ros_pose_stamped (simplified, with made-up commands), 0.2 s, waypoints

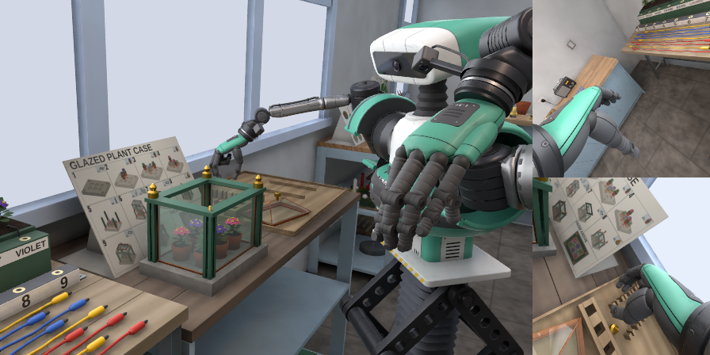R 391 -566 138, 1 -1 -100, 100 -6 1, 35, tips 14 22 124, 23 72 125, 6 71 125, -10 41 66, -21 40 60. L 299 485 372, 0 1 -100, -91 -42 0, 96, tips 15 12 123, 21 -106 124, 4 -106 125, -13 -107 122, -28 -104 102. Base. Camera 562 937 550, -19 -95 -26, -98 18 5
right_pose: {position: {x: 0.3907, y: -0.5661, z: 0.1384}, orientation: {x: 0.729, y: 0.685, z: 0.001, w: 0.005}}
right_gripper: {position: 0.0348}
right_thumb: {thumb_x: 0.0145, thumb_y: 0.0216, thumb_z: 0.1243}
right_index: {index_x: 0.0235, index_y: 0.0716, index_z: 0.1252}
right_middle: {middle_x: 0.0059, middle_y: 0.0713, middle_z: 0.1253}
right_ring: {ring_x: -0.0096, ring_y: 0.0406, ring_z: 0.0662}
right_little: {little_x: -0.0211, little_y: 0.0395, little_z: 0.0595}
left_pose: {position: {x: 0.2991, y: 0.4847, z: 0.3724}, orientation: {x: -0.842, y: 0.539, z: 0.003, w: 0.002}}
left_gripper: {position: 0.0960}
left_thumb: {thumb_x: 0.0151, thumb_y: 0.0120, thumb_z: 0.1231}
left_index: {index_x: 0.0211, index_y: -0.1057, index_z: 0.1242}
left_middle: {middle_x: 0.0040, middle_y: -0.1062, middle_z: 0.1253}
left_ring: {ring_x: -0.0125, ring_y: -0.1069, ring_z: 0.1215}
left_little: {little_x: -0.0281, little_y: -0.1044, little_z: 0.1022}
base: {forward: 0.0000, left: 0.0000, turn_left: 0.000}

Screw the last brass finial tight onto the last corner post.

right_pose: {position: {x: 0.3826, y: -0.5821, z: 0.1221}, orientation: {x: 0.663, y: 0.749, z: 0.002, w: 0.005}}
right_gripper: {position: 0.0349}
right_thumb: {thumb_x: 0.0145, thumb_y: 0.0217, thumb_z: 0.1243}
right_index: {index_x: 0.0234, index_y: 0.0715, index_z: 0.1252}
right_middle: {middle_x: 0.0059, middle_y: 0.0713, middle_z: 0.1252}
right_ring: {ring_x: -0.0096, ring_y: 0.0406, ring_z: 0.0655}
right_little: {little_x: -0.0218, little_y: 0.0394, little_z: 0.0588}
left_pose: {position: {x: 0.2994, y: 0.4848, z: 0.3722}, orientation: {x: -0.842, y: 0.539, z: 0.003, w: 0.002}}
base: {forward: -0.0001, left: -0.0001, turn_left: 0.000}
